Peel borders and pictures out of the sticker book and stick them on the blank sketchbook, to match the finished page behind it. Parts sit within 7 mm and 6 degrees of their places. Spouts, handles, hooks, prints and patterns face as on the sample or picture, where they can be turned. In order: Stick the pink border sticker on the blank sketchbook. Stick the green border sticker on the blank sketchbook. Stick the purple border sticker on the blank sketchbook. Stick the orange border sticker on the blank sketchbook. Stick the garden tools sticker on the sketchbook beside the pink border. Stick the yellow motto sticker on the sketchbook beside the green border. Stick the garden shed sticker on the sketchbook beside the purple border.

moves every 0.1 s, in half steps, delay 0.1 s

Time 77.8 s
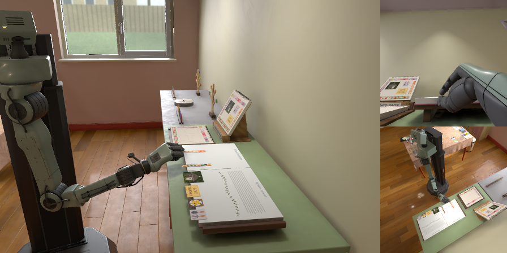C520 R490631532571527565553418476000t519543649i522567650m508552590r486548580e355673503

Rt500505500
Rt500505500i500499500
Rt500504498i501494498
Rt501507497i502490497m500500497r500500497
R501500501501500501500t501510496i502487496m500499496r500500496
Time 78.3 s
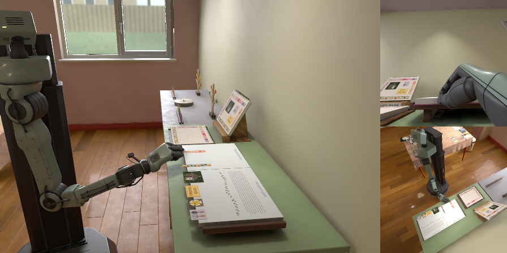C520 R489631532571527565553418476000t519546649i522564651m508552589r486548580e355673503

R501492501500500508500
R504486502498498516500t501511497m500500496r500500497
R507482502497498523500m500500496r500500497
R510476502495500527500m500500496r500500497
R516468502495500530500m500500496r500501497
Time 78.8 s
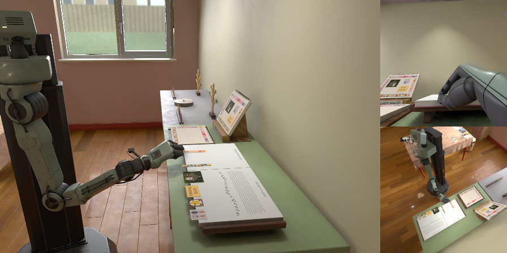C520 R490629532567534566561424478000t519547649i522562650m508552583r486549574e358673502

R523460503496500531500m500500496r500501497
R530452502496502531500
R537446501496502531500m500501497r500501497
R541442503496500531500
R544440505496500531500
